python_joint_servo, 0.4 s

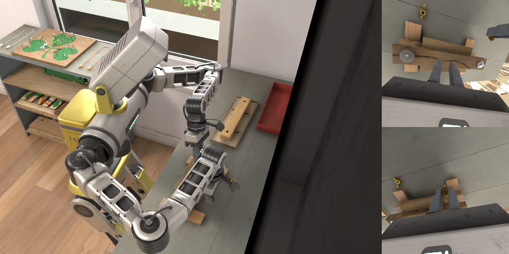R joints 89 32 -87 107 -89 93 84, 403 -88 128, -1 0 -100, -16 -99 0, 15. L joints 77 41 -73 135 -101 85 83, 324 55 143, 15 -31 -94, -18 -94 29, 19. Torso joints 390. Base. Camera 532 -760 1115, -20 69 -69, 96 28 0
right.servo_j([1.560, 0.552, -1.515, 1.867, -1.552, 1.626, 1.473])
right.gripper.move(0.015)
left.servo_j([1.340, 0.708, -1.274, 2.348, -1.761, 1.481, 1.446])
left.gripper.move(0.019)
torso.move(0.390)
base.move(0.000, 0.000, 0.000)

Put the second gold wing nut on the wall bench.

right.servo_j([1.423, 0.518, -1.603, 1.750, -1.712, 1.492, 1.395])
right.gripper.move(0.000)
left.servo_j([1.446, 0.734, -1.289, 2.215, -1.549, 1.708, 1.310])
left.gripper.move(0.044)
